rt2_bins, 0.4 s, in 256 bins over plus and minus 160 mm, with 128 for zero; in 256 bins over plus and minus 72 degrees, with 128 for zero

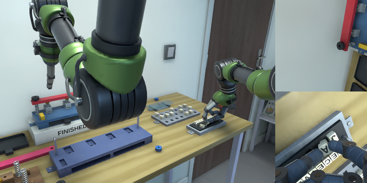R 367 -354 49, 30 31 -90, 38 83 41, 0, tips 0 -6 144, 12 18 146, -12 -22 98. L 636 221 302, 83 0 -55, -55 0 -83, 126, tips 0 75 145, 12 -74 147, -12 -74 147. Base. Camera -135 384 471, 77 -55 -34, -58 -82 2

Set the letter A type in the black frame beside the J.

0 130 131 128 111 145 127 255 128 128 128 128 128 128 128 128 128 128 128 128 128 128 128 0 128 128 128 128 128 128 128 128 128 128 128 128
